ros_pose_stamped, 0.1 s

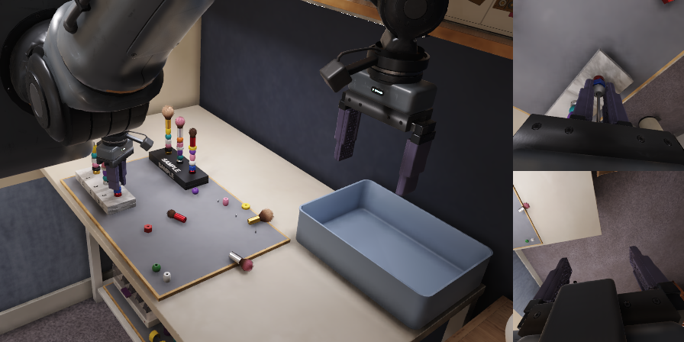R 344 -409 485, 0 0 -100, 0 -100 0, 94. L 321 353 75, 0 1 -100, -87 -50 0, 19. Base. Camera -151 -746 792, 57 66 -49, 78 -62 7
right_pose: {position: {x: 0.3445, y: -0.4087, z: 0.4855}, orientation: {x: 1.000, y: 0.000, z: 0.000, w: 0.000}}
right_gripper: {position: 0.0940}
left_pose: {position: {x: 0.3214, y: 0.3532, z: 0.0748}, orientation: {x: -0.866, y: 0.500, z: 0.004, w: 0.003}}
left_gripper: {position: 0.0188}
base: {forward: 0.0000, left: 0.0000, turn_left: 0.000}

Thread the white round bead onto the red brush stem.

right_pose: {position: {x: 0.3444, y: -0.4086, z: 0.4852}, orientation: {x: 1.000, y: 0.000, z: 0.000, w: 0.000}}
left_pose: {position: {x: 0.3213, y: 0.3532, z: 0.0751}, orientation: {x: -0.866, y: 0.500, z: 0.004, w: 0.004}}
left_gripper: {position: 0.0378}
base: {forward: 0.0000, left: 0.0002, turn_left: 0.000}
